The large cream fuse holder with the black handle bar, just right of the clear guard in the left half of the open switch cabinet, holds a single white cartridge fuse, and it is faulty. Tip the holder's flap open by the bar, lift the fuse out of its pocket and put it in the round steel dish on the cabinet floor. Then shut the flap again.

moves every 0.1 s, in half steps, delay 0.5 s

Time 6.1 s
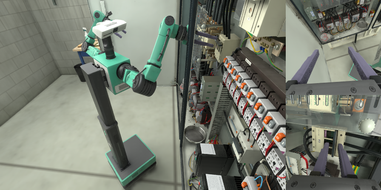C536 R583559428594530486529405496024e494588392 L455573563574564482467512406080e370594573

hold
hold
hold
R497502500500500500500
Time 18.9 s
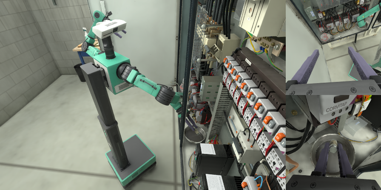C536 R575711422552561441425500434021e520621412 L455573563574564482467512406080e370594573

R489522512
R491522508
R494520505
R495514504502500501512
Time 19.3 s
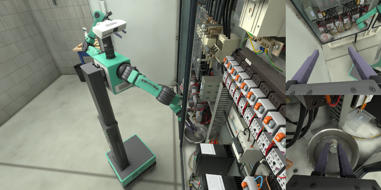C536 R574717422553561441425500434022e522624416 L455573563574564482467512406080e370594573

R496508502
hold
R500500497
hold
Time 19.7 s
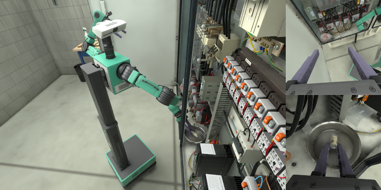C536 R572722425553561441425500434021e522628419 L455573563574564482467512406080e370594573

hold
hold
R496482505
R494464508
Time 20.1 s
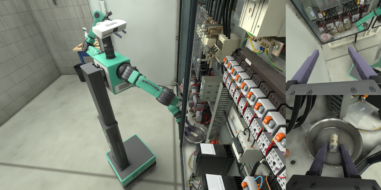C536 R572724425552562441425500434033e522629420 L455573563574564482467512406080e370594573

R491446508500498500500
R487434508502494501495
R481420508505488504500
R477408507505484506491
R475400506505482506500
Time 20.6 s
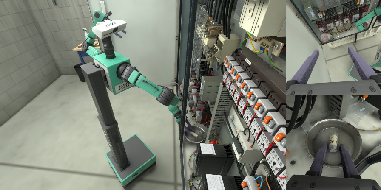C536 R571722425552562441425500434033e522628419 L455573563574564482467512406080e370594573

R477398507505480506495
R481396508505478506500
R484396508504478505497
R488394506502478504500
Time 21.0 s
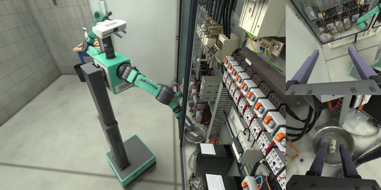C536 R569709428554564445429500430033e520619411 L455573563574564482467512406080e370594573

R491394506502478504496e423450462
R495394504500478503500e420458470
R496394505502478501497e420466477
R499392504502478501500e420472482
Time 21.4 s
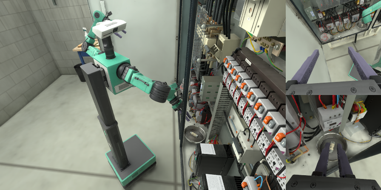C536 R564687429558569456440500420019e511604399 L455573563574564482467512406080e370594573

R502392504500478500500
R502394504498478499500
R502392504500480497500
R503392502499482494500
